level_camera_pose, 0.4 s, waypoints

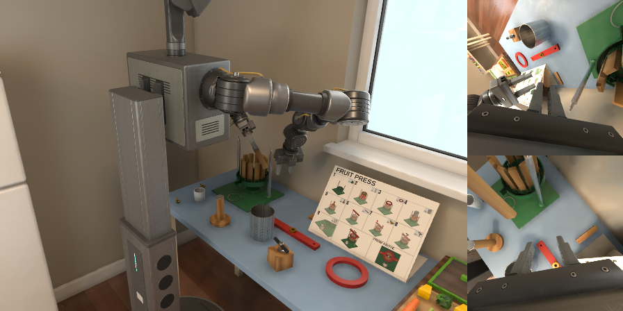R 221 666 1384, -9 91 39, 97 -2 25, 46. L 101 601 1493, 45 74 -50, 15 49 86, 11. Base. Camera 1667, 0 40 92, 100 -1 0
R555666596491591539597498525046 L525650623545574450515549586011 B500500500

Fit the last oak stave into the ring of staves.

R569683600521590539595489472046 L521648637531588465564508576000
